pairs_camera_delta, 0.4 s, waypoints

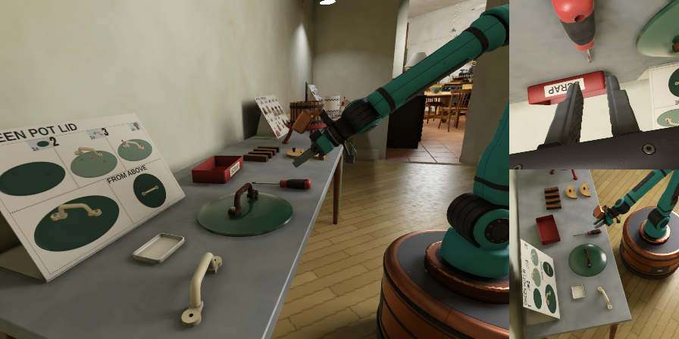R 137 -25 860, -72 55 41, -30 29 -91, 24. Camera 319, -5 -96 -28

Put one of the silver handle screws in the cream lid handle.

position x=-14 y=-12 z=-13 rotation rx=-1.5 ry=-5.9 rz=-6.1
